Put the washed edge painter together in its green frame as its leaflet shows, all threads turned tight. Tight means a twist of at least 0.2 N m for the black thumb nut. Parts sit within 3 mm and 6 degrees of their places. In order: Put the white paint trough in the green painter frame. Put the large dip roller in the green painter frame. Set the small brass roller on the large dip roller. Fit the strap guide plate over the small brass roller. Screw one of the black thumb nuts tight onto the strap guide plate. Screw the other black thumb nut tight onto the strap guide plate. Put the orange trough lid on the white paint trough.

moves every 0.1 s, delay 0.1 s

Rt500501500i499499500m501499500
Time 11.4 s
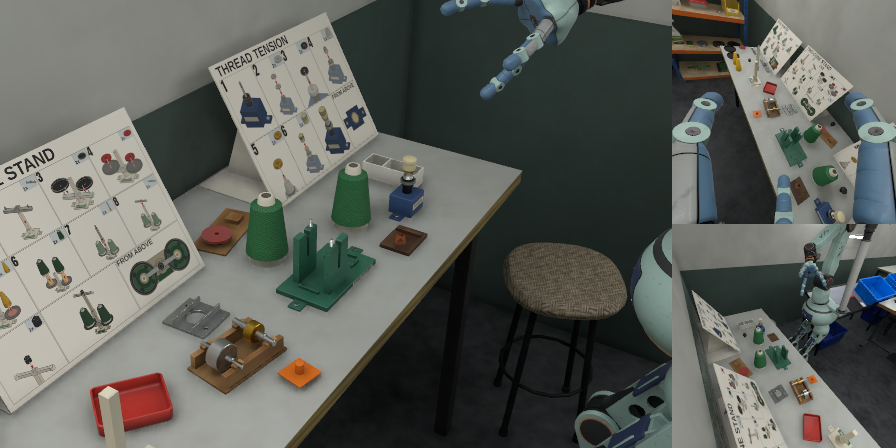C531 R556597526419545462468521592142t500418647i571541647m429541647e678531522

Rt500500499i495497501m505497501
Rt500501499i480488506m520488506
Rt500502499i480488505m520488505
Rt500504500i480488504m520488504
Rt500506501i479488502m521488502
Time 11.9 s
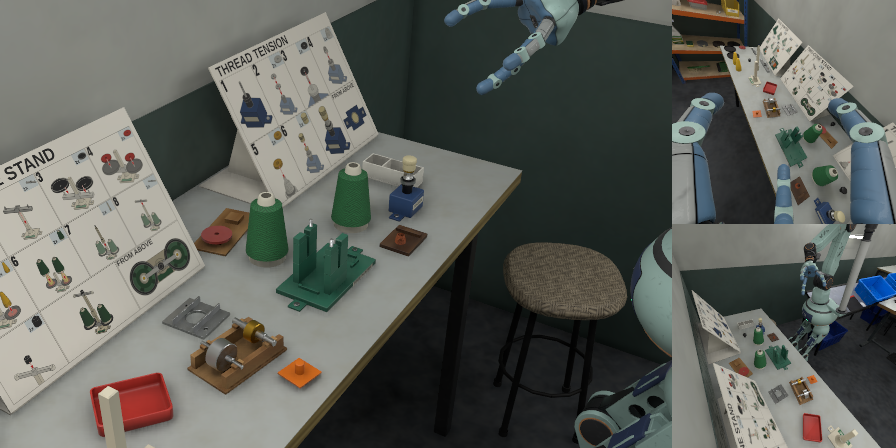C531 R556597526419545462468521592115t500421646i551529652m449529652e678531522

Rt500507501i479489500m521489500
Rt500507500i480489498m520489498
Rt500510500i480489496m520489496
Rt500509500i481489495m519489495
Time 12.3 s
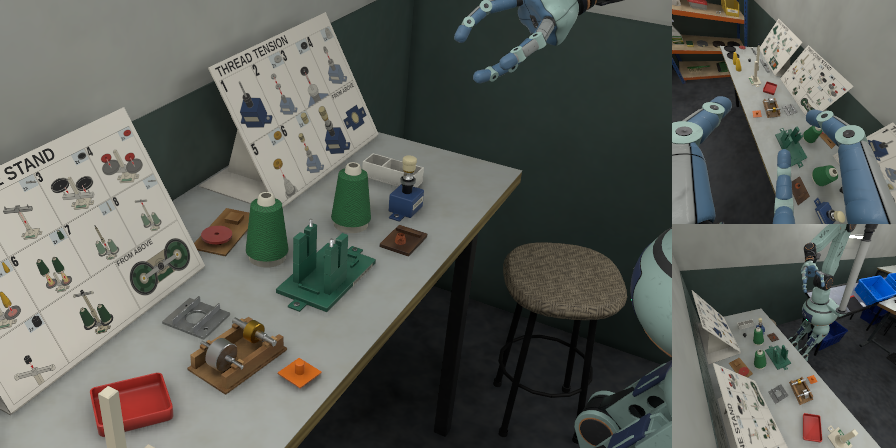C531 R556597526419545462468521592073t500430647i527516651m473516651e678531522

Ri486492496m514492496
hold
hold
R498500501
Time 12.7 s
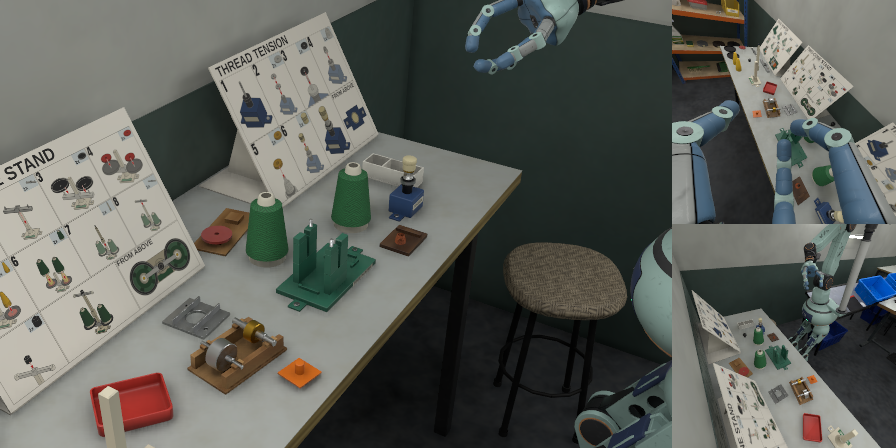C531 R556597526419545462468521592048t500436647i514508647m486508647e678531522

R489499506503497499500
R478498513507494498500
R465501523511490497500
R457505531513488496500
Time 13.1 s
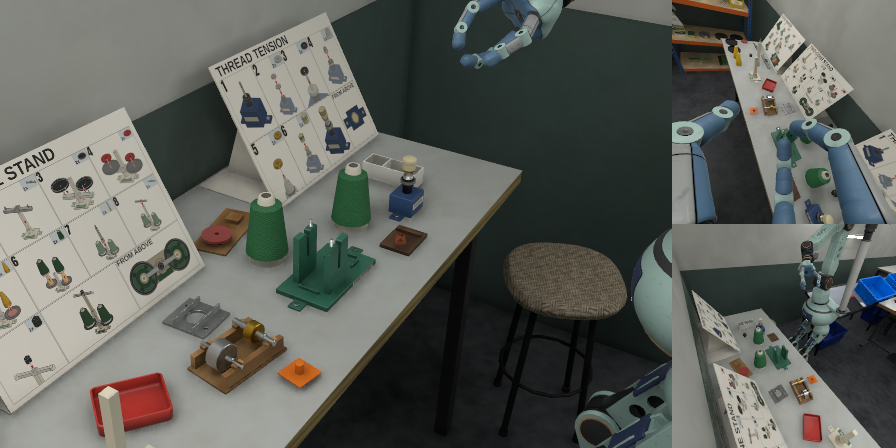C531 R547597532424551460461513591048t500436647i514508647m486508647e666529526

R456511538514487495500
R459516541514488495500
R464521542513489494500
R468525543513489493500
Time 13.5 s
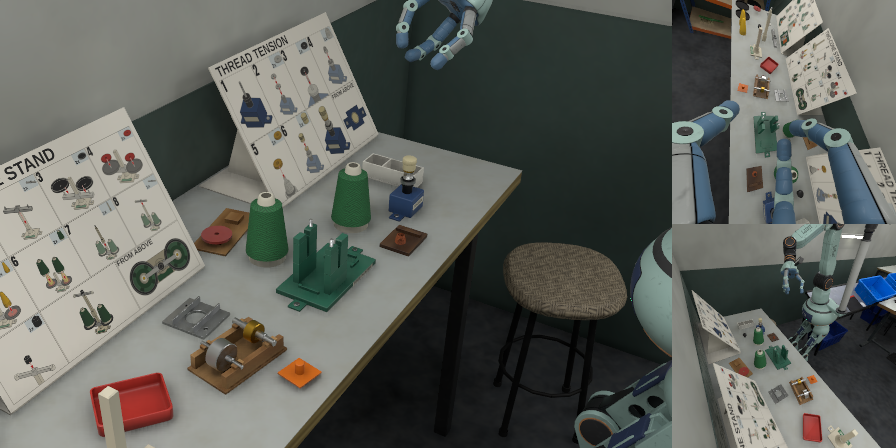C531 R529604549437566458444499583047t500436647i514508647m486508647e639530538

R472528544512490493500
R475531545512491493500
R480533546512492493500
R484534545511493493500
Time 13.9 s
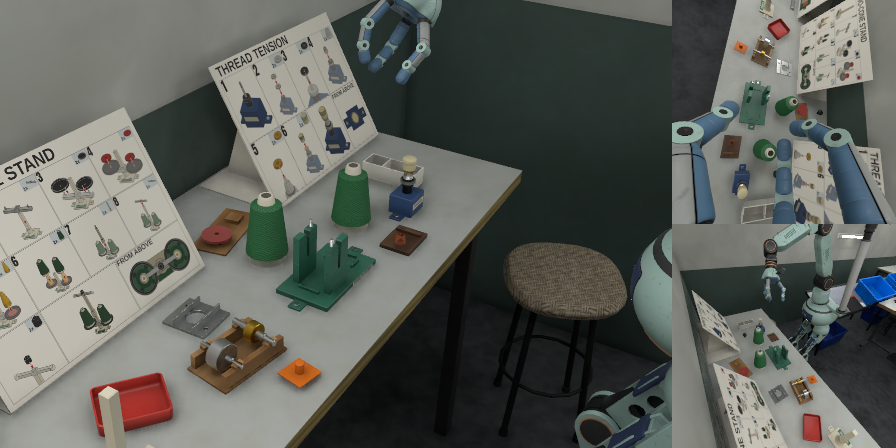C531 R519618569451579463432492573047t500437647i514508647m486508647e619539551

R487535545511493492500
R490536545510494492500
R493537546510494492500
R496538546510494491500
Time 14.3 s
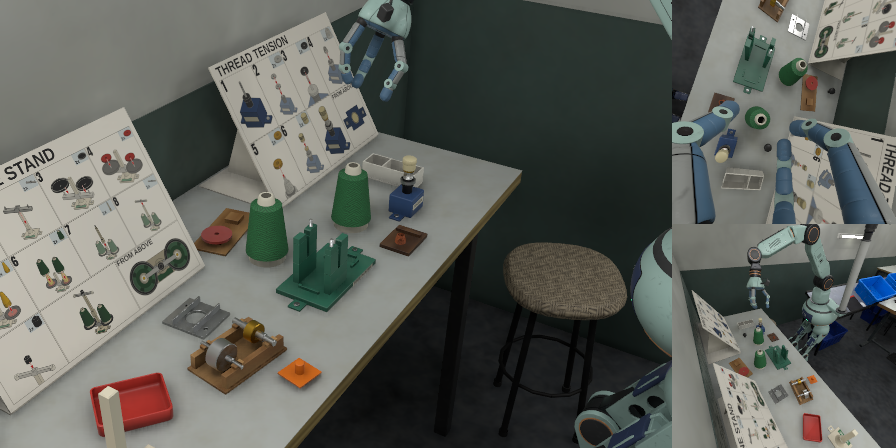C531 R514634589465589471424491564047t500437647i514508647m486508647e605552562

R498539545510495491500
R501539544510496491500
R504538544510496491500
R506538544510496491500
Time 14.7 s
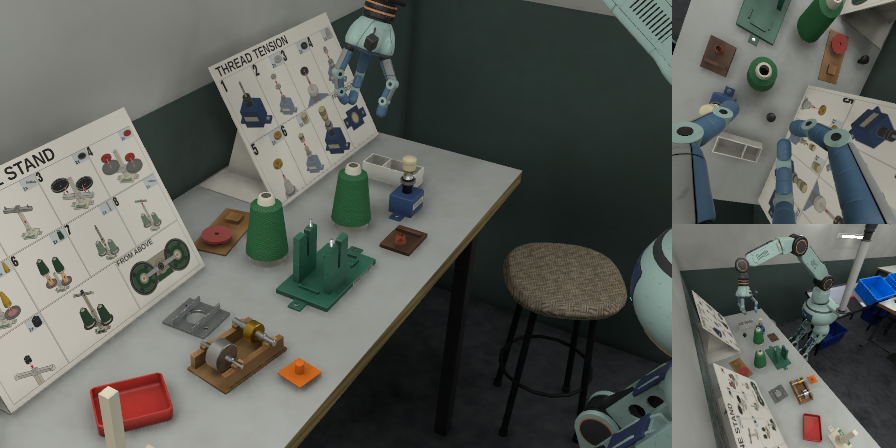C531 R514651609480596482418493557047t500437647i514508647m486508647e594567572

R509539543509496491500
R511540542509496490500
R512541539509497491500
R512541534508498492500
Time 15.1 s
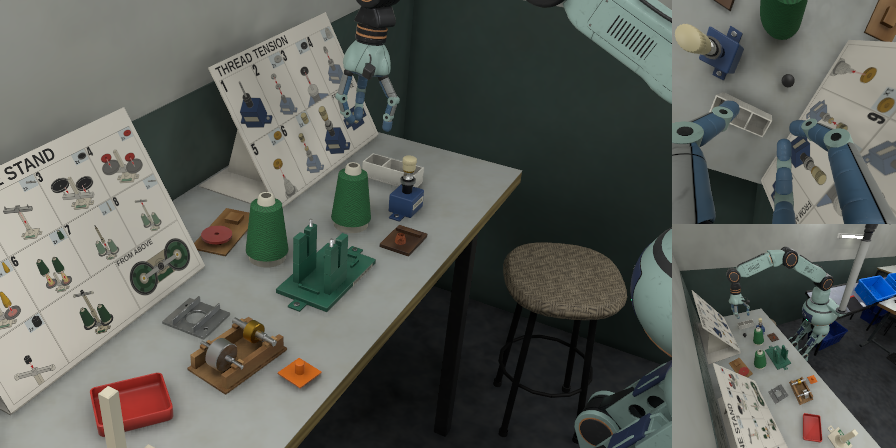C531 R519668629494600494414498551047t500437647i514508647m486508647e588584580

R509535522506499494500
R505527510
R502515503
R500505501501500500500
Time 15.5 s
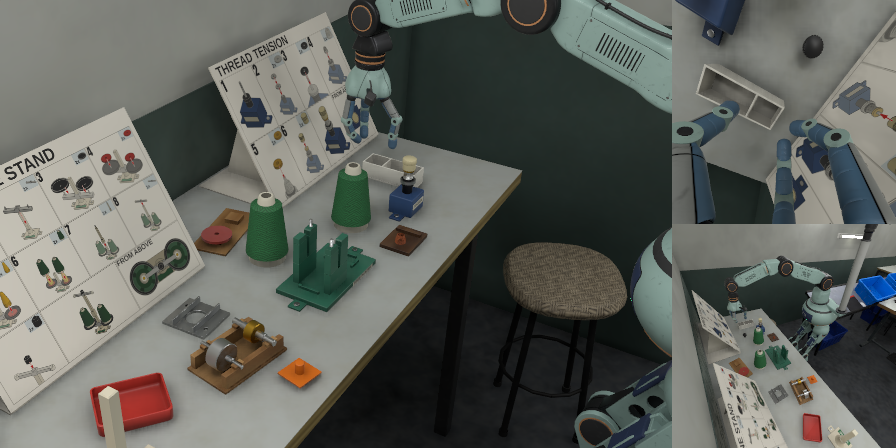C531 R522680635500600499414500550047t500437647i514508647m486508647e586593583

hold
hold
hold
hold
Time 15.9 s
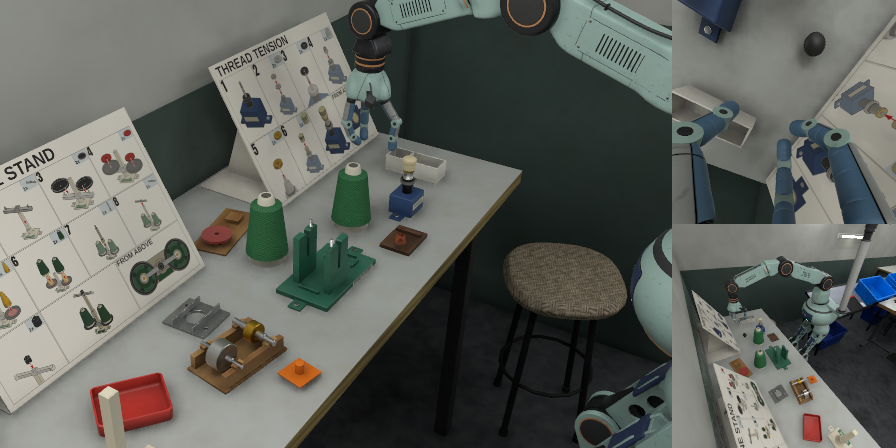C531 R522680635500600500414500550047t500437647i514508647m486508647e586593583

hold
R509492505
R519486512501500501500
R534488522501501501500
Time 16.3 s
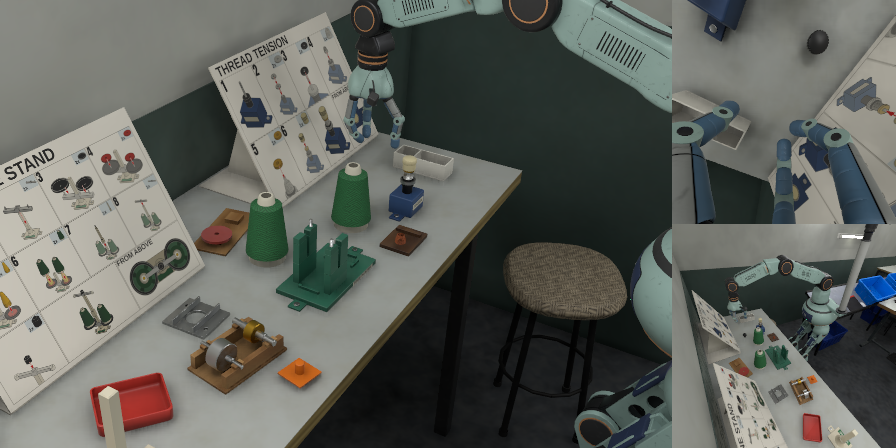C531 R525677638499600501413499550047t500437647i514508647m486508647e589589584

R544498528
R538508525
R525514516499501499500
R512511507
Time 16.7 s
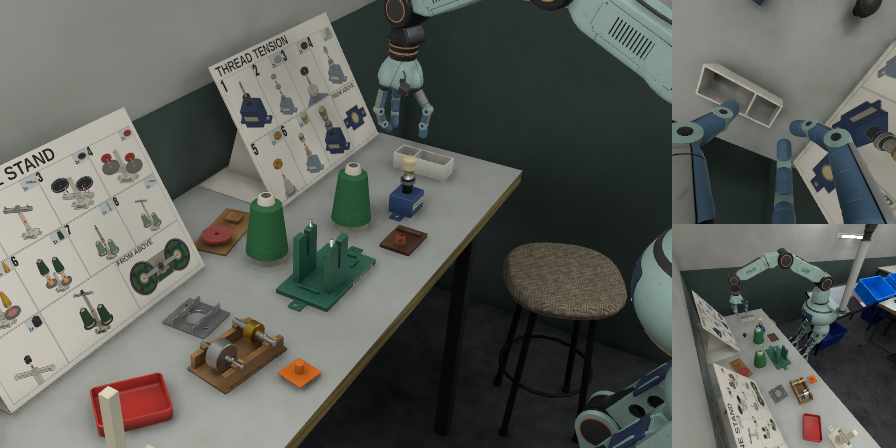C531 R541679648499600500414499551047t500437647i514508647m486508647e596585589

R503504502500500499500
hold
hold
R499511499
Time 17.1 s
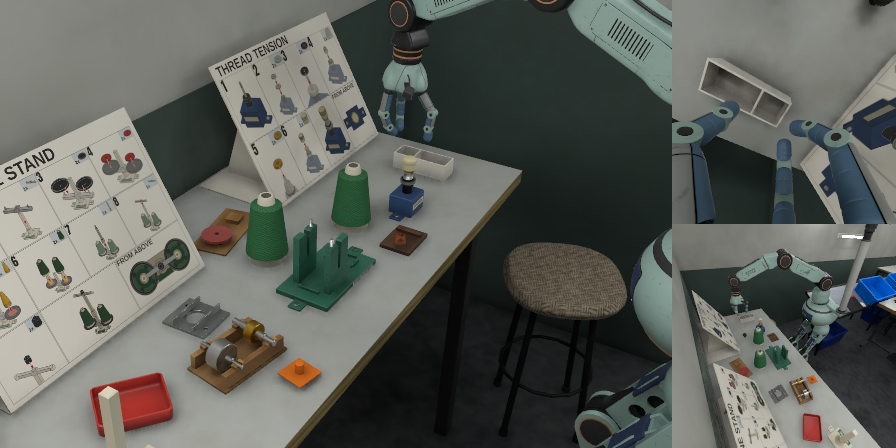C531 R541680648500600500414500551047t500437647i514508647m486508647e596585589

R498523499
R499526500
R500523500
R501516499
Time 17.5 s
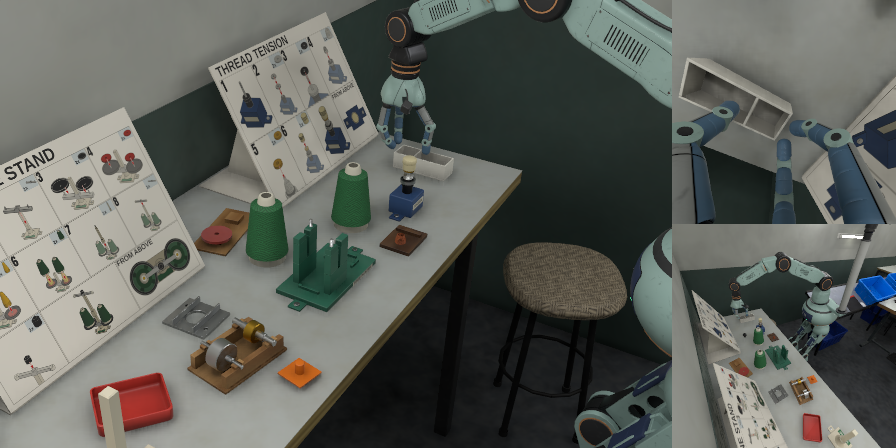C531 R541690648500600500414500551047t500437647i514508647m486508647e594591591

R501511499
R501505499
hold
R500500500
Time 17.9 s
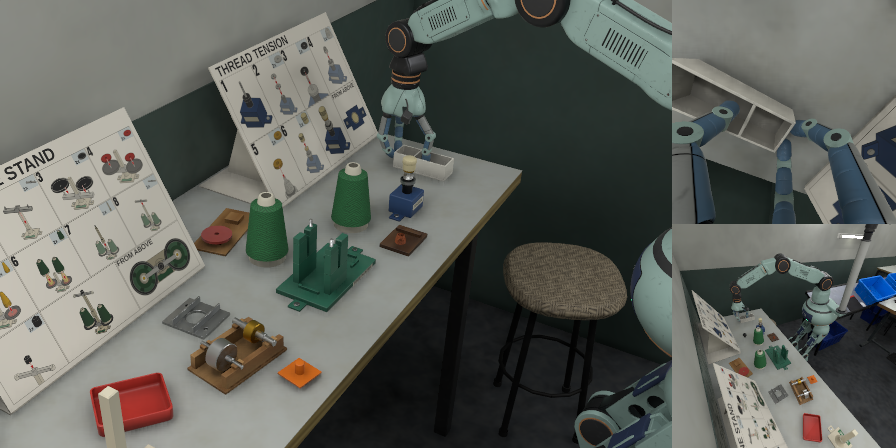C531 R541693648500600500414500551047t500437647i514508647m486508647e594592591

hold
Rt500515500i495497500m505497500
Rt500520500
Ri494496500m506497500
Rt500513499i495496499m505496499
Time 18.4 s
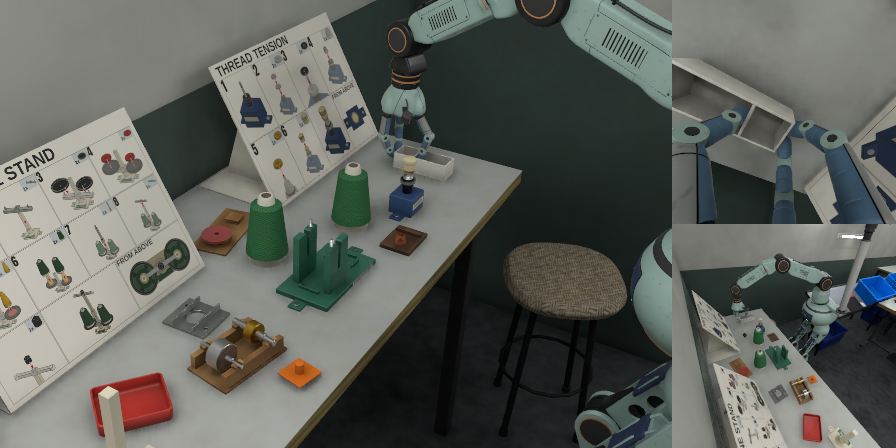C531 R541693648500600500414500551035t500449647i511508648m490508648e594592591

Rt500518498i493494498m506494498
Rt500521497i493491496m507491496
Ri492489494m507489494
Rt500521496i493486494m507486494
Ri493485494m507485494
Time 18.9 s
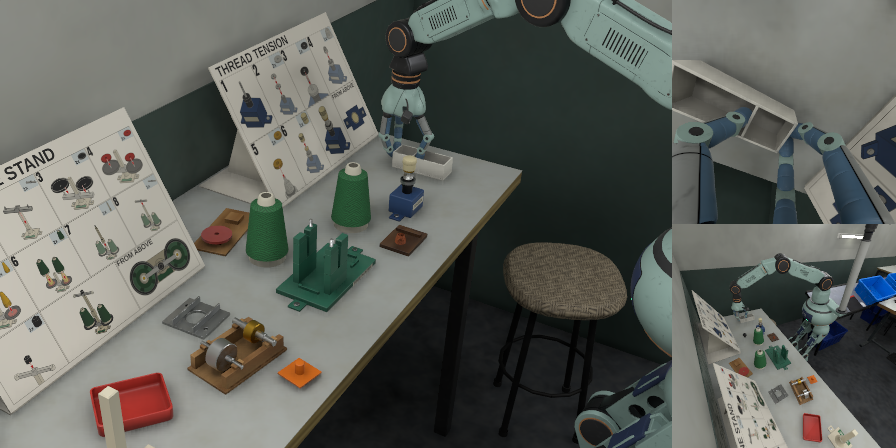C531 R541693648500600500414500551032t500452647i509508649m491508648e594592591

Ri493485494m507485494
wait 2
R500488500
R500473499
R500456497503503502500
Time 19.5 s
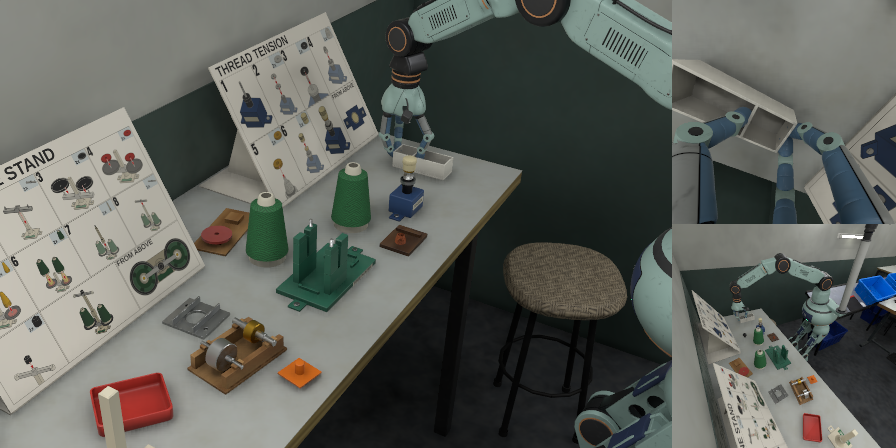C531 R541689648500600500414500551032t500451647i509508649m491508649e595589590

R500446494506507506500
R501444485510511512500
R503449474514514518500
R503454463513517520500
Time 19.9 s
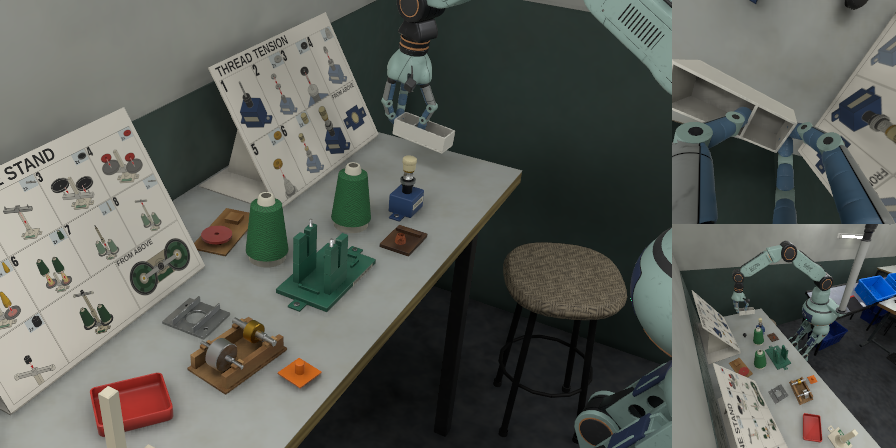C531 R541668643487598513422482560032t500451647i509508649m491508649e604562577

R503459455508520519500
R500466448499521515500
R498472444491522511500
R495479442487523508500
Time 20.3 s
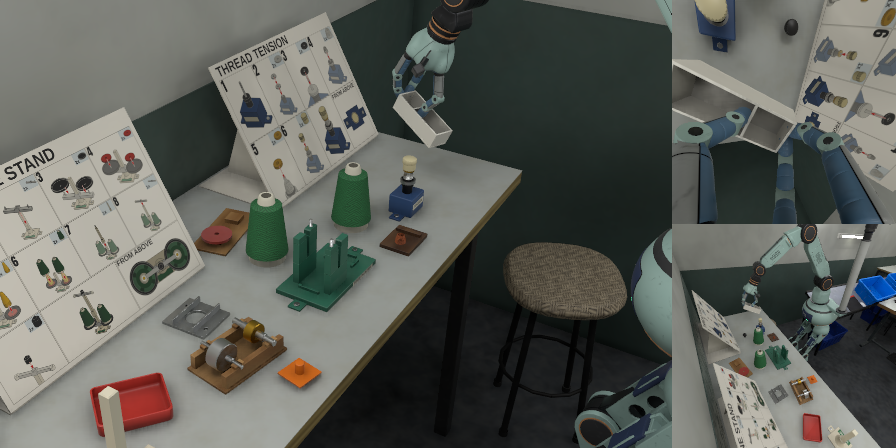C531 R541651623467591527451460577032t500451647i509507649m491507649e616543559

R492485441486523507500
R488492440485523507500
R485497440485523507500
R481499440484523507500
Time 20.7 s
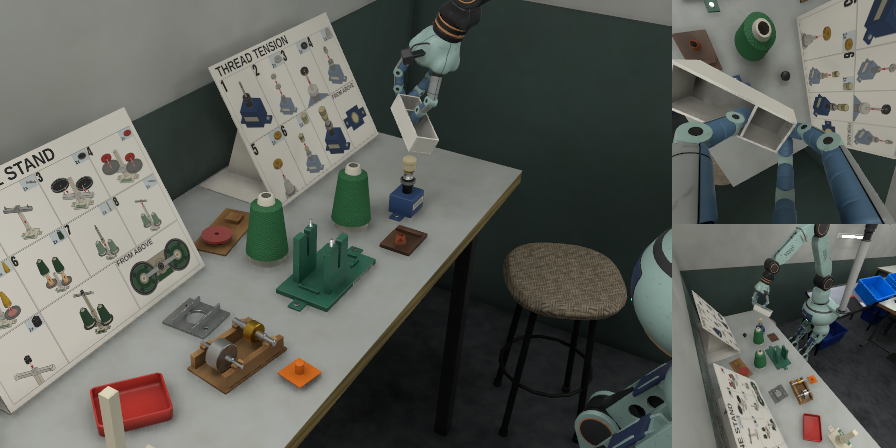C531 R538645597465591521487473595032t500451647i509507649m491507649e621538548

R477500441484523506500
R471501443484522503500
R467502445484521498500
R463502447486519491500
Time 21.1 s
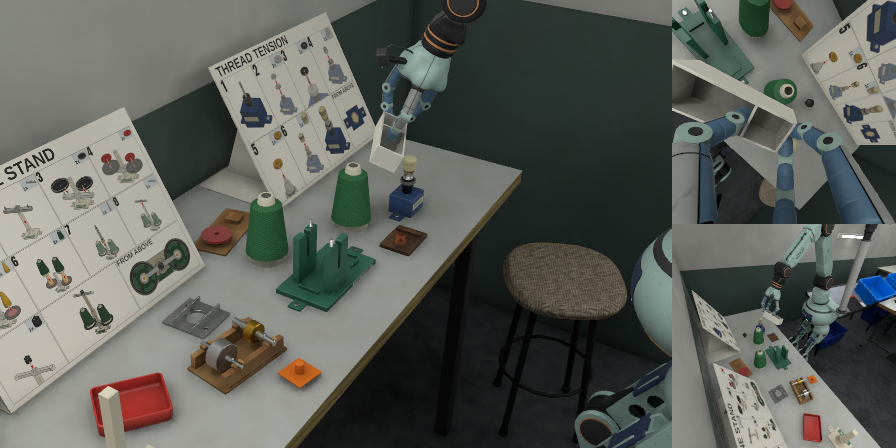C531 R528645572465593514522494597032t500451647i509508649m491507649e616538543

R460503448488518485500
R464513455492516485500
R471526465495512489500
R483531480498507494500
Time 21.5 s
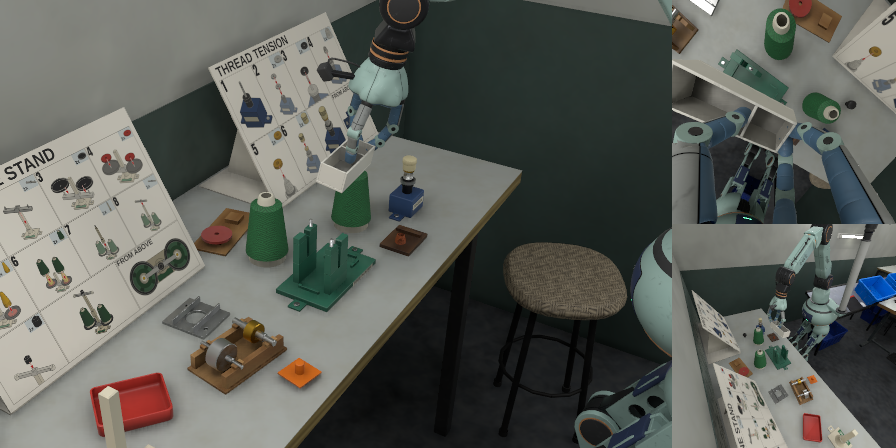C531 R513649552486599508546499589032t500451647i509508649m491507649e597550539

R494530493499503498500
R500519500
R501507501
hold
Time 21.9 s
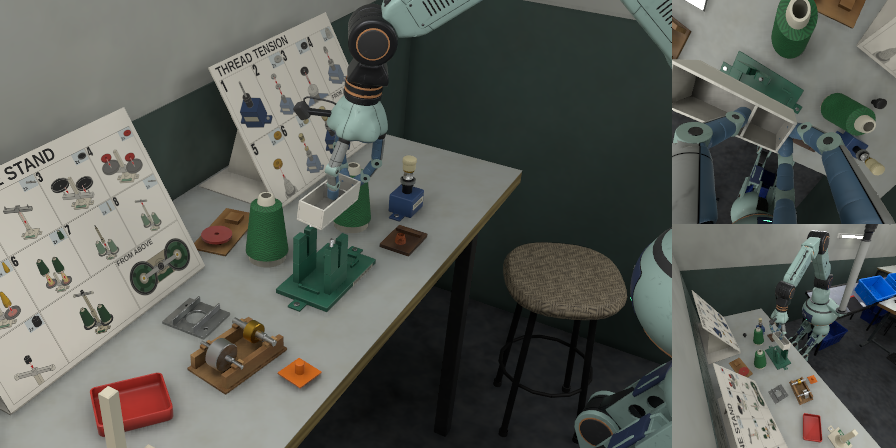C531 R511659548490599507550499586032t500451647i509508649m491507649e592555538

hold
R501505503
R502510506500501500500
R502511508
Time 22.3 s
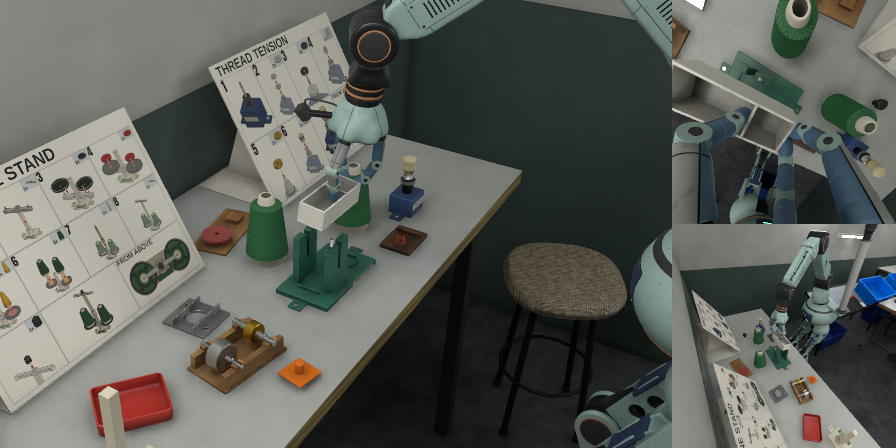C531 R511660549490599507550499586032t500451647i509508649m491507649e591555539

R502510507501501500500
R502506505
hold
R500500500
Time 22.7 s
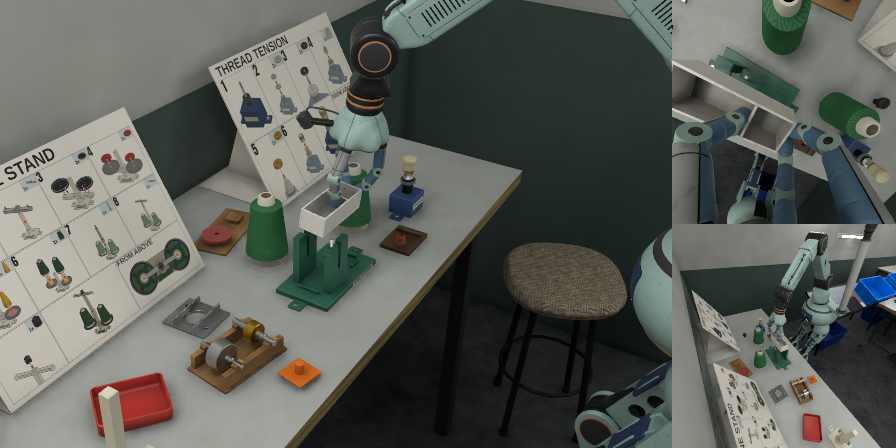C531 R512664552490599508551498586032t500451647i509508649m491507649e591556540

hold
hold
R500501500
R500502500
R500503500499501500500
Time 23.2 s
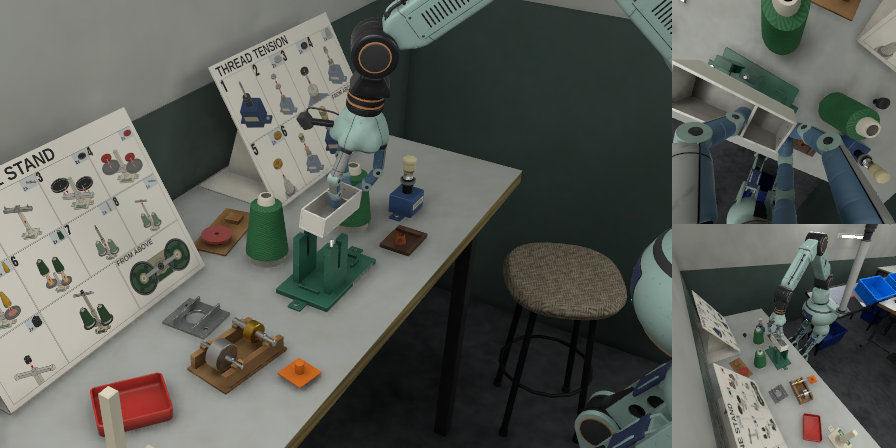C531 R512664552490599508551498586032t500451647i509508649m491507649e590556540

R500503500
R500503500500500500500
R500503500
R500503500
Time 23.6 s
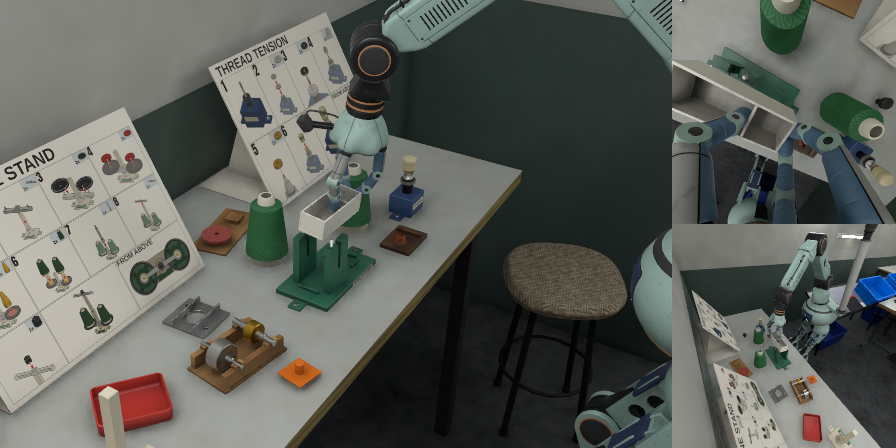C531 R512666552490599508552498586032t500451647i509508649m491507649e590557540

R500504500
R500504500
R500504500
R500503500
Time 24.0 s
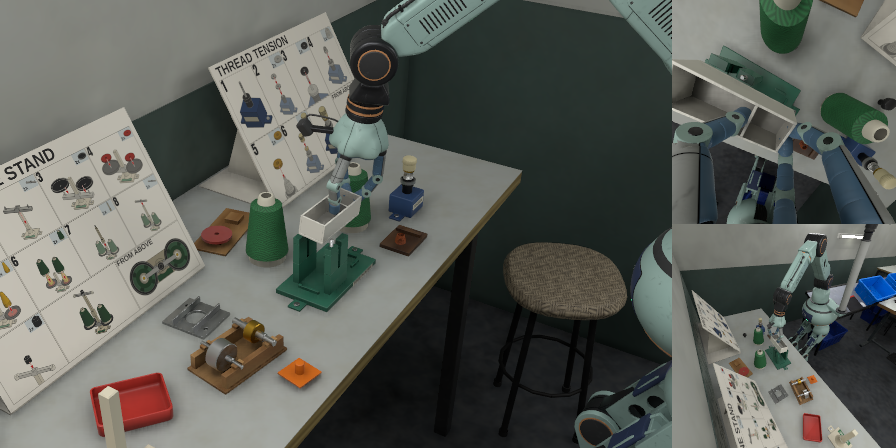C531 R512668552490599508552498586032t500451647i509508649m491507649e589558540

R501502500
R502501499
R502501498
R501502499499500499500
